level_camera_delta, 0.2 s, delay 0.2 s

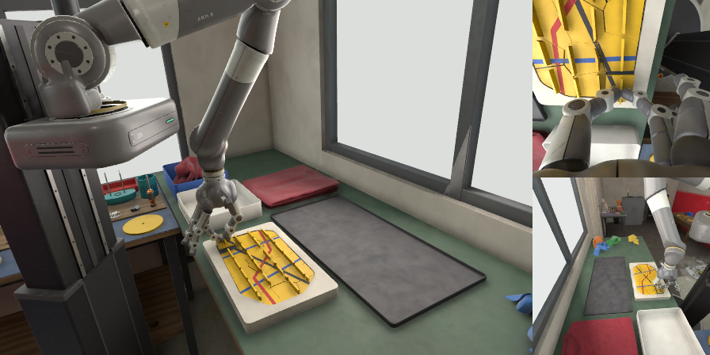R -169 494 840, 0 100 0, -91 0 -41, 0, tips 0 -12 175, 30 95 176, 0 9 177, -30 103 173. Base. Camera 560, -3 36 93, 100 8 0

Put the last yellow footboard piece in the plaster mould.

R500513501500499500500t500513494i500500500m500476488r500505496 B500500500
